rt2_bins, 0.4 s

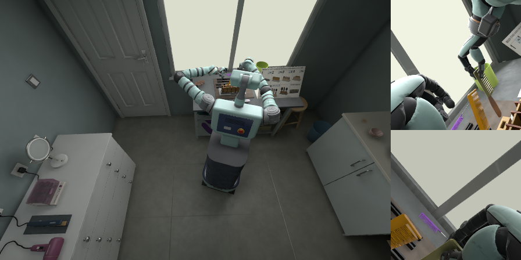R 685 52 1005, 15 4 -99, 92 37 15, 0, tips 13 32 104, 17 45 105, 3 43 105. L 551 176 1030, 24 -42 -88, -90 25 -36, 23, tips 14 -14 91, 13 -64 92, 5 -37 62. Base. Camera -744 26 1996, 53 20 -82, 30 -95 -4

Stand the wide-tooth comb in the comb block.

0 129 128 122 128 128 128 255 128 128 128 128 128 128 128 128 128 128 128 128 128 128 128 180 128 128 128 128 128 128 128 128 128 128 128 128
